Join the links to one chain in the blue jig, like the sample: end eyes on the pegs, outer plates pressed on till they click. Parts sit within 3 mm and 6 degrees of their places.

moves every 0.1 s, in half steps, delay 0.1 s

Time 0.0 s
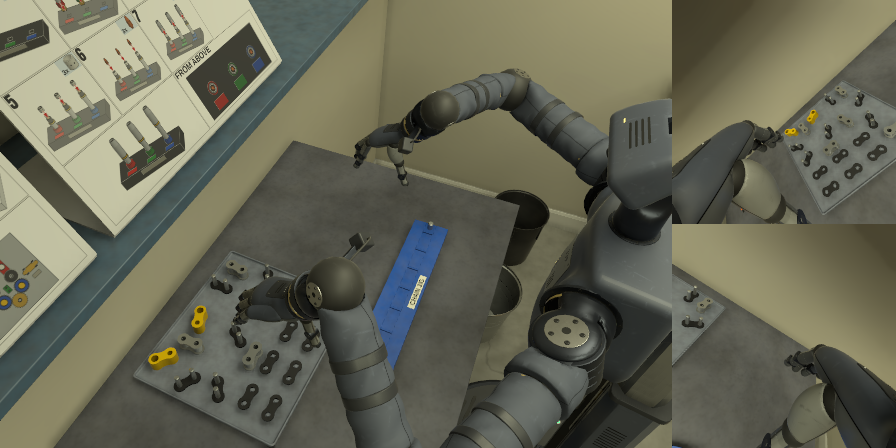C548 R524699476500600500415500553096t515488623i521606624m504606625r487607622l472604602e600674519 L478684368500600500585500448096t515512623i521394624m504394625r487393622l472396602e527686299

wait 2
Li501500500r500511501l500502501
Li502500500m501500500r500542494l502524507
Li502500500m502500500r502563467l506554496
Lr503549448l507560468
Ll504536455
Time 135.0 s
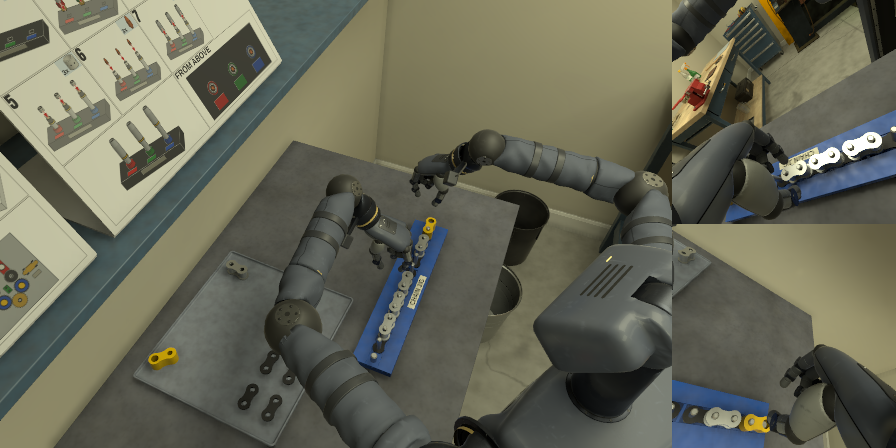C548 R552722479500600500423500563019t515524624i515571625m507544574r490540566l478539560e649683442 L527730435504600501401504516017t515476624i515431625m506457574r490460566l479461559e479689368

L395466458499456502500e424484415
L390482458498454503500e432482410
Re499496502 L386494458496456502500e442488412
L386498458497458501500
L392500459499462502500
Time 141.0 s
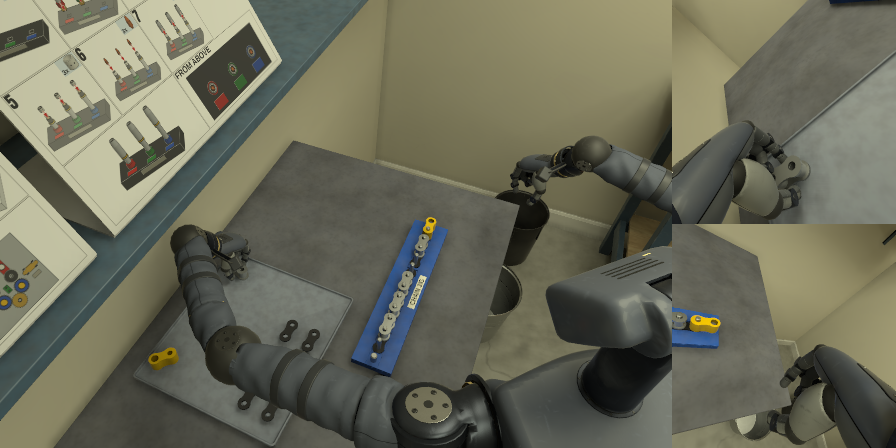C548 R611722482500600500450500587019t515524624i515571625m507544574r490540566l478539560e688683414 L440757452500600500451500413017t515476624i515431625m506457574r490460566l479461559e458698361

hold
Lt500495500i500504500
hold
Lt500495500i500504500
Lt500496500i500504500
L500500500t500496500i500504500
Lt500496500i500504500
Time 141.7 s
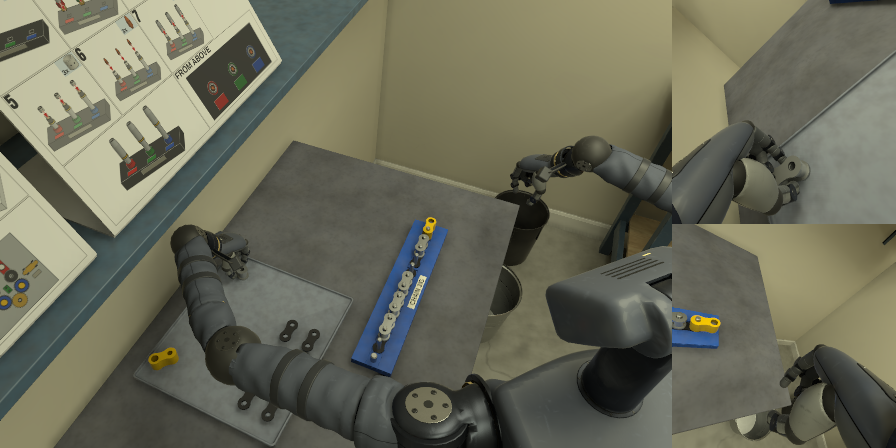C548 R611722482500600500450500587019t515524624i515571625m507544574r490540566l478539560e688683414 L440757452500600500451500413009t516470624i516435625m506457574r490460566l479461559e458698361

Lt499496500i500504500
Lt499496500i500505500
Lt500498500i501505500
Lt500501500i501505500
Lt500497499i500502499
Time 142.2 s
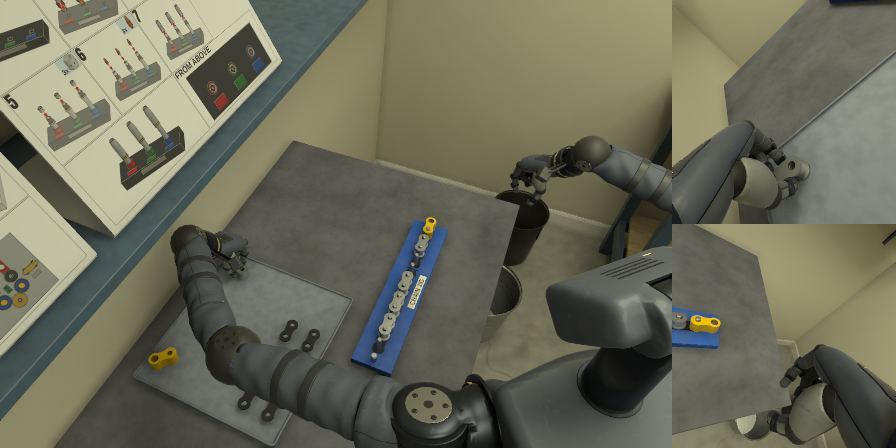C548 R611722482500600500450500587019t515524624i515571625m507544574r490540566l478539560e688683414 L440757452500600500451500413002t515466625i516441626m506456574r490460566l479461559e458698362

Lt501491498i501506498m500500498r500500499l500500499
Lt501487496i501508496m500500497r500500497l500500497
Li501508497m500500497
L500484500i502509497m500500497r500500497l501500497
L500460500t501492498i502509497m500500497r500500497
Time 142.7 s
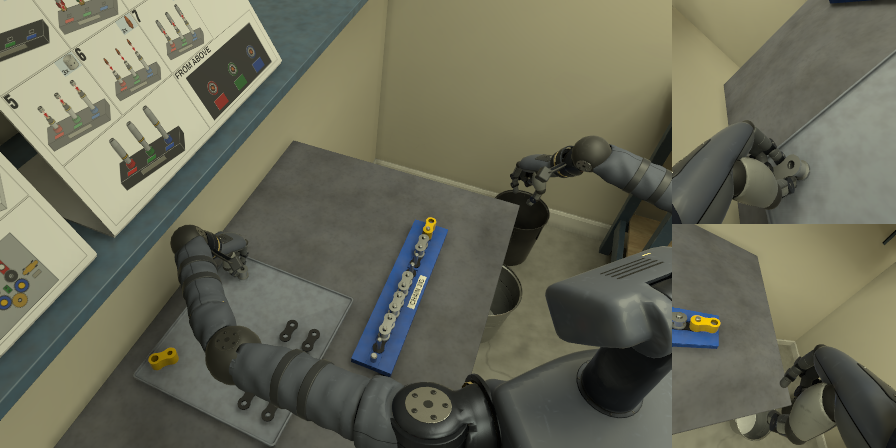C548 R611722482500600500450500587019t515524624i515571625m507544574r490540566l478539560e688683414 L440757452500600500451500413000t515462624i516443625m506456572r490460563l479460557e458698362

L512430500500506500500m500500497l501499498e492466491
L531404499500514500500m500500497r500500497l500500498e490456494
L556398500500524500500e493458496
L578406501500534500500m500500497r500499497l500500498
L597420503498540499500
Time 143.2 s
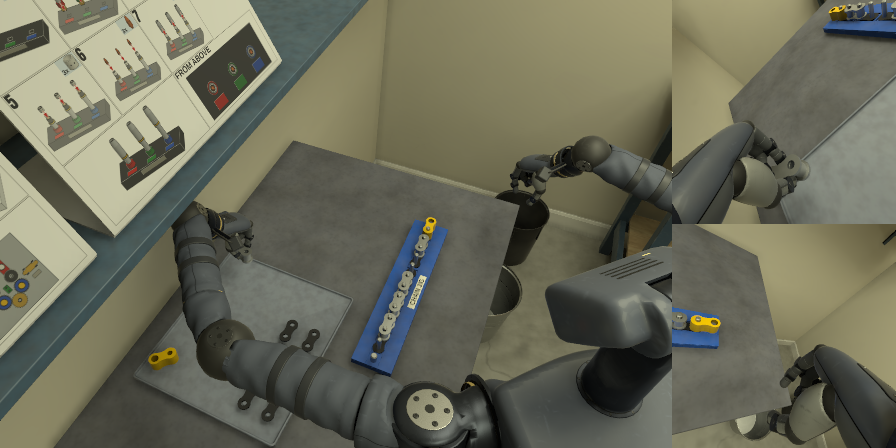C548 R611722482500600500450500587019t515524624i515571625m507544574r490540566l478539560e688683414 L446738452500600500442500418000t515462624i517443625m506456567r490460559l479460554e456690360

L609432503498544499500m500500497l500499498
L618452503500548500500r500499499
L625472503501550498500e518492533
L628488502499552497500m500499499r499499499l500499499e525496542
L628496502498554499500e532502548
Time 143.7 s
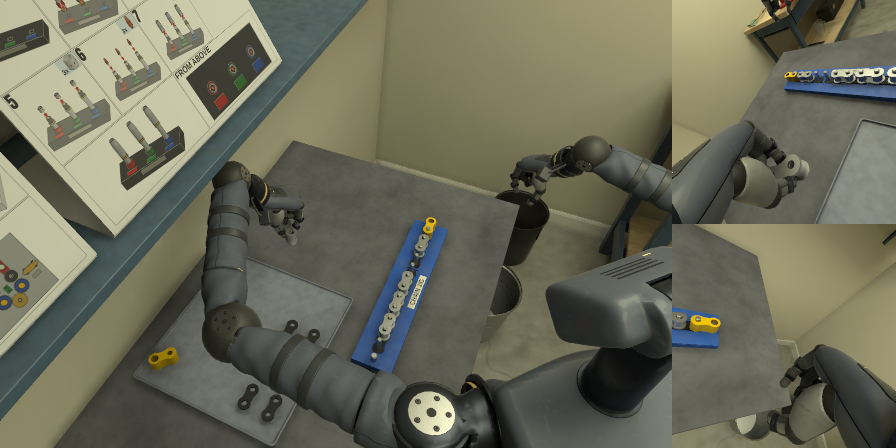C548 R611722482500600500450500587019t515524624i515571625m507544574r490540566l478539560e688683414 L476723453500600501414500449000t515462624i517443625m506456564r490459557l478459551e459685366

L627500504498552499500e539502557
L627500504500552500500r500499499e543498557
L628502502500552500500
L628508502500550500500
L625520503498546499500
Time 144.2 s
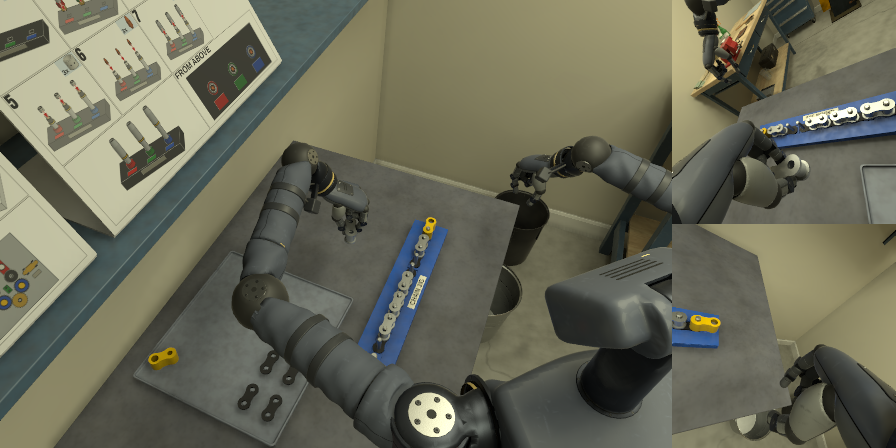C548 R611722482500600500450500587019t515524624i515571625m507544574r490540566l478539560e688683414 L511723453499600500400499497000t515462624i517443625m506455563r490458556l478458550e469685381

L621538502498544499500
L610554501501538498500e568524550
L596564502501532498500e563526538
L569564500500524500500e553526528
L535556499500512500500e531524515
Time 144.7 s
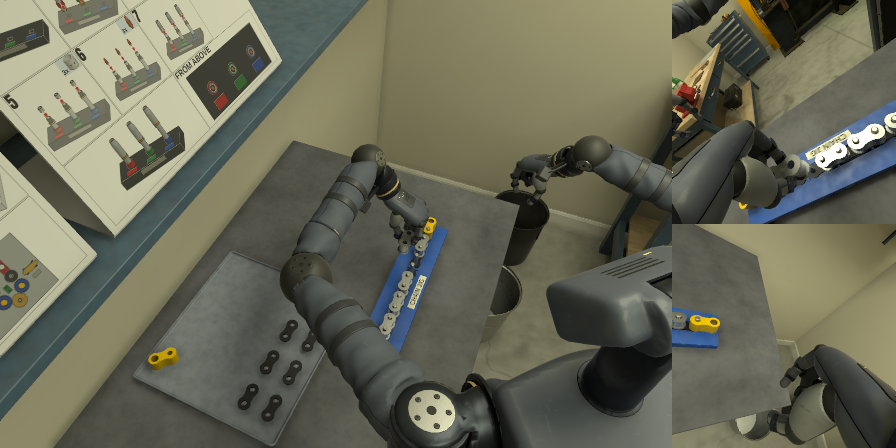C548 R611722482500600500450500587019t515524624i515571625m507544574r490540566l478539560e688683414 L542734454500600500406500535000t515462624i517443625m506455563r490457556l478458550e488691395

L512538500
L500518500
L498502499t502493498
hold
hold
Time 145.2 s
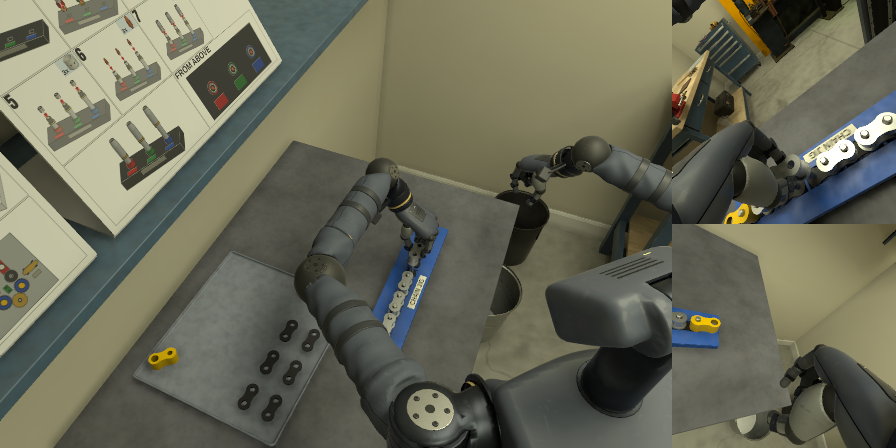C548 R610722482500600500450500587019t515524624i515571625m507544574r490540566l478539560e688683414 L546743454500600500408500540000t515462624i517443625m506455563r490457556l478458550e492695397

hold
L500498500501500498500
L499500502501498494500
L497500501500496488500
L497504501
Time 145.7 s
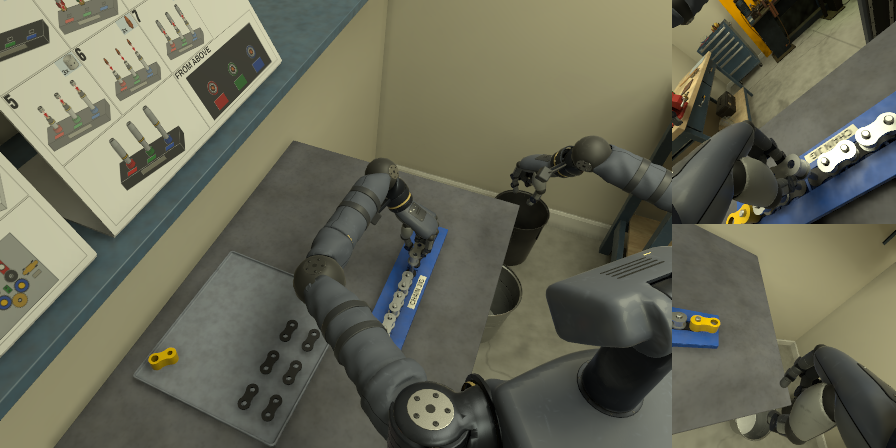C548 R611722482500600500450500587019t515524624i515571625m507544574r490540566l478539560e688683414 L547743454502600500408502539000t516462624i517443625m506455563r490457556l478458550e491695397

L500510500500500496500
L503510499
L501510498
L500510500
L500510500
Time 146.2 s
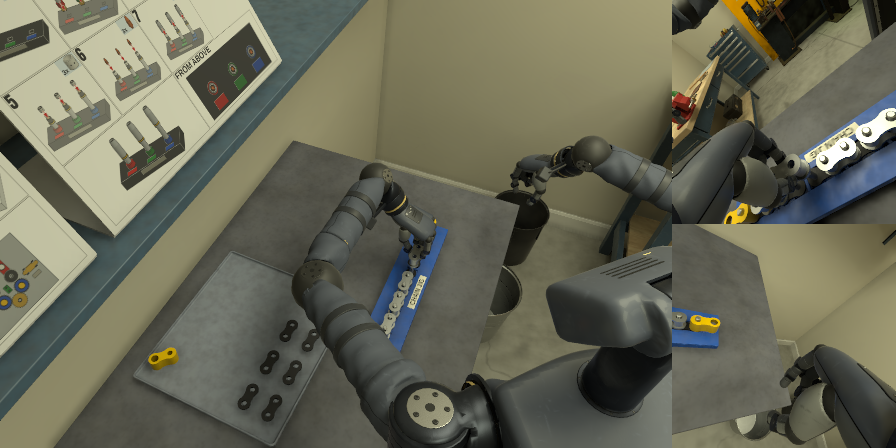C548 R611722482500600500450500587019t515524624i515571625m507544574r490540566l478539560e688683414 L547745454506600500408506538000t516462624i517443625m506455563r490457556l478458550e491698396

L500510500
L500510500
L501510498
L501510498
L498510499
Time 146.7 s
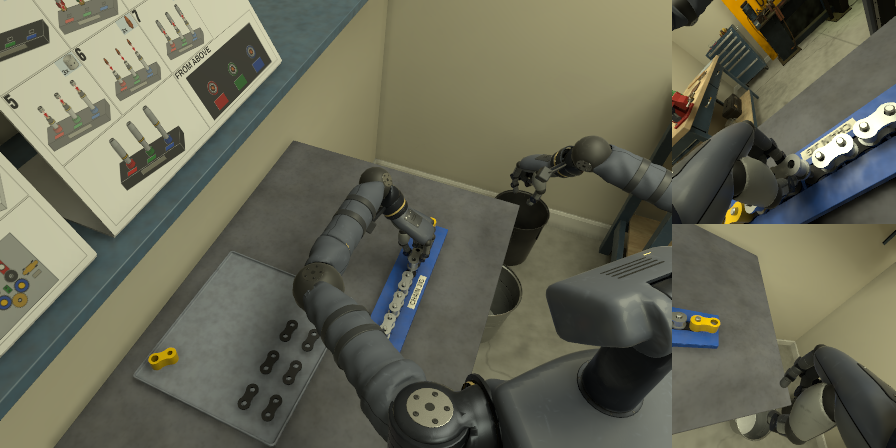C548 R611722482500600500450500587019t515524624i515571625m507544574r490540566l478539560e688683414 L547748455506600500408506538000t516462624i517443625m506455563r490457556l478458550e491699396

L500510500
L500510500
L500510500
L500512500
L501510498
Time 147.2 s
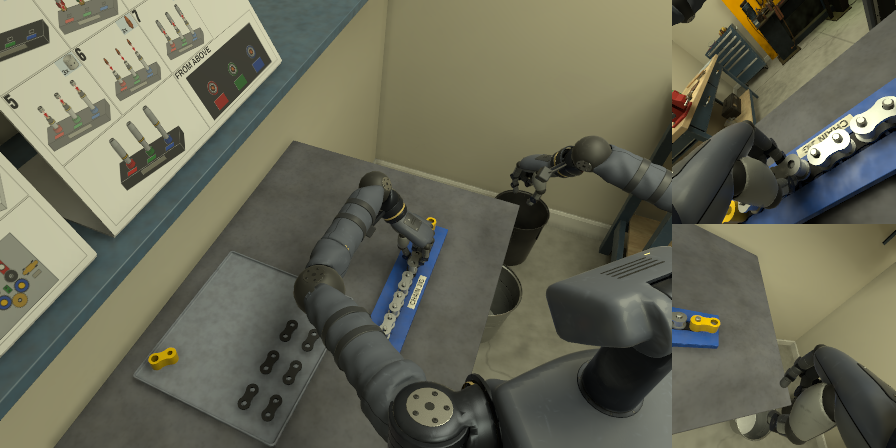C548 R611722482500600500450500587019t515524624i515571625m507544574r490540566l478539560e688683414 L546751455506600500408506538000t516462624i517443625m506455563r490457556l478458550e492701396

L501510498
L500506500
L500502500
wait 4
L499498497
hold
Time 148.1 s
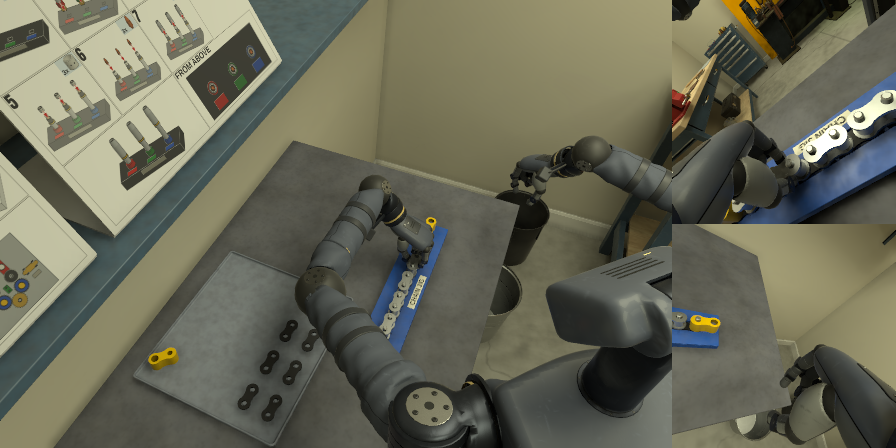C548 R611722482500600500450500587019t515524624i515571625m507544574r490540566l478539560e688683414 L546754455506600500408506538000t516462624i517443625m506455563r490457556l478458550e492702396

hold
Lt501494498i500508498
Lt500498499i500503499
Lt500501500i500499500
L500500500t500502500i500498500
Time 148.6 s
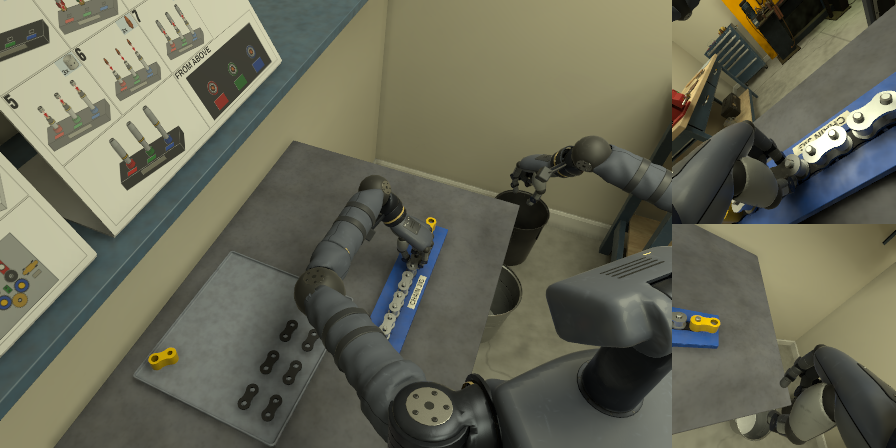C548 R611722482500600500450500587019t515524624i515571625m507544574r490540566l478539560e688683414 L546754454506600500408506538000t516463624i516443625m506455563r490457556l478458550e492702395

Lt500502500i500497500
Lt500503500i500496500
Lt500510500i500490500m500499503r500502503l500501501
Li499492500m500500505r500502506l501502505
Lm500501504r500501504l500501504
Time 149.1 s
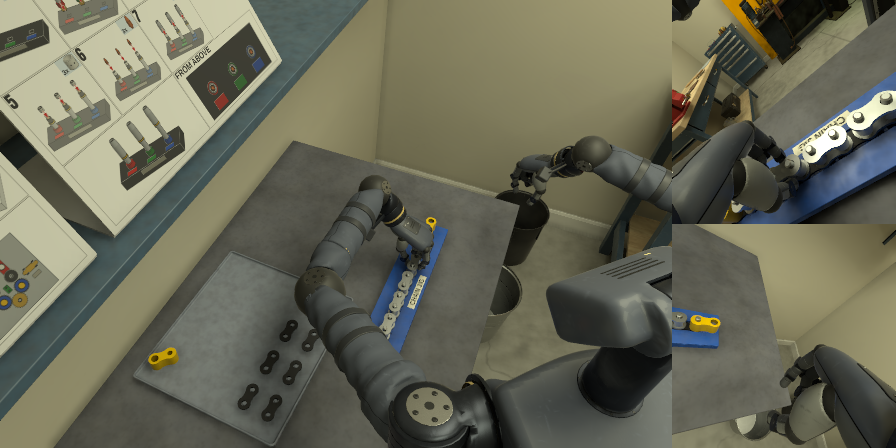C548 R611722482500600500450500587019t515524624i515571625m507544574r490540566l478539560e688683414 L546754454506600500408506538008t516469624i516436625m506455564r490458556l478459551e492702395

Lt499503500m500500506r500499505l501501506
R498500499 L500496500m500500504r500500505
R477500492 L500474500l501501504
R451500481500502500500 L496448500m500500502l500500502e488468500
R421500469500504500500 L475422507501500503500l500500501
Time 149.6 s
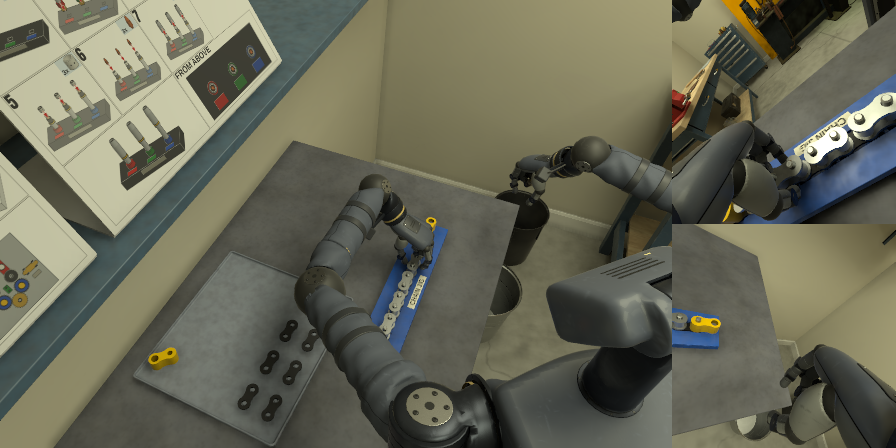C548 R609722481500600500450500587019t515524624i515571625m507544574r490540566l478539560e687683415 L546751454506600500408506538017t515475624i516431625m507455571r490459565l479461558e492701396

R399498463500506500500 L453406514499500506500r500500501
R389500460500506500500 L434404520499500506500m500501501
R394500460500506500500 L427414523500500507500
R415500467500504500500e435488525 L438434520m500501501
R441500478 L458454513500500504500
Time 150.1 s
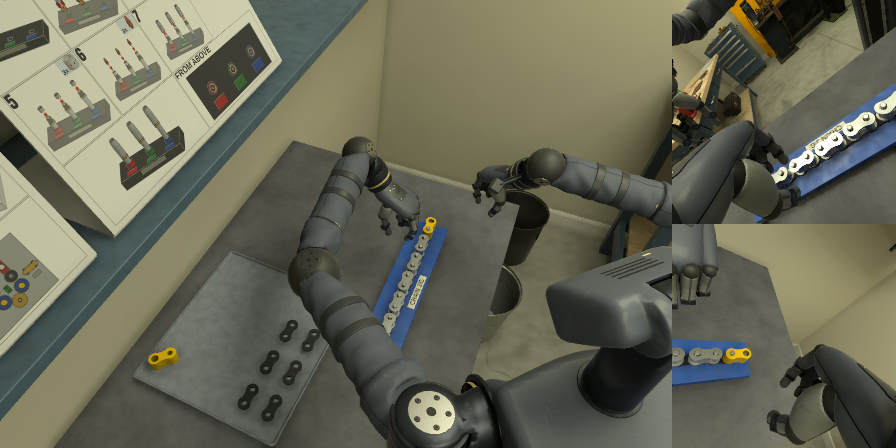C548 R583722472500600500454500589019t515524624i515571625m507544574r490540566l478539560e671682423 L533728458502600501408502538017t515476624i516431625m507456573r490459566l479461559e490688397

R472498489500502500500 L480474507
hold
R500500500
hold
hold
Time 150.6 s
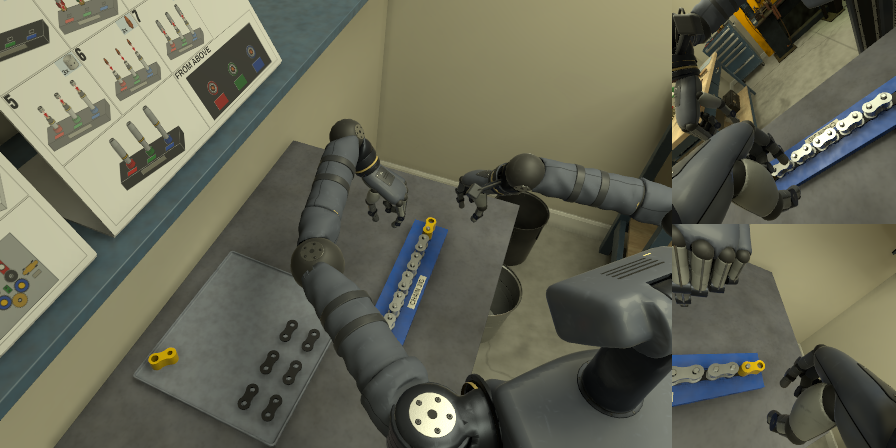C548 R575722469500600500456500590019t515524624i515571625m507544574r490540566l478539560e664681425 L527722460500600501408500538017t515476624i516431625m507457574r490459566l479461559e491684398

hold
B500500502
L500500500 B500500510
B500500522
L497500498 B500500535
